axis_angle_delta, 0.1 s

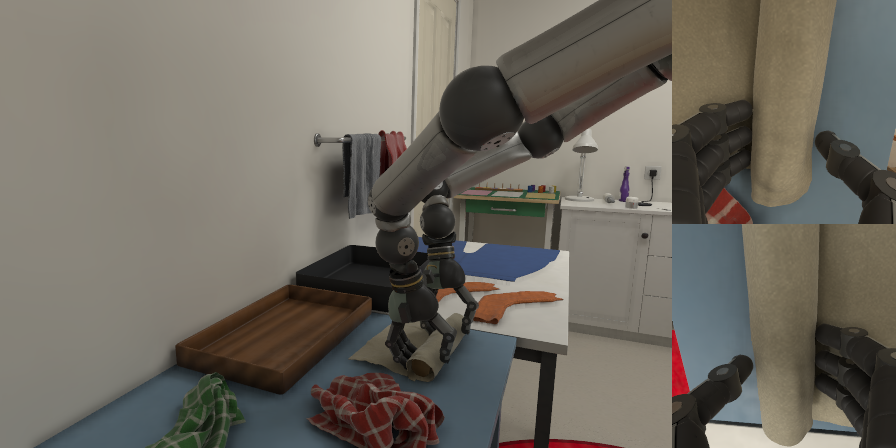R 487 -103 33, -20 21 -96, 98 -3 -21, 50, tips 0 -35 145, 23 33 146, 0 33 147, -23 33 146. L 497 47 33, -21 -19 -96, -98 3 21, 51, tips 0 35 145, 23 -33 146, 0 -33 146, -23 -34 146. Camera 283 869 448, 43 -88 -19, -90 -44 0

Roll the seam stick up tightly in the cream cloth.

right position: 0.0 0.0 0.1; rotation: 0.00 -0.58 -0.82 0.3; gripper: 5.0; thumb: 0.0 0.0 0.0; index: 0.0 0.0 0.0; middle: 0.0 0.0 0.0; ring: 0.0 0.0 0.0
left position: 0.1 -0.1 0.1; rotation: -0.17 -0.52 -0.84 0.3; gripper: 5.1; thumb: 0.0 0.1 0.0; index: 0.0 0.1 0.0; middle: 0.0 0.0 0.0; ring: 0.0 0.0 0.0
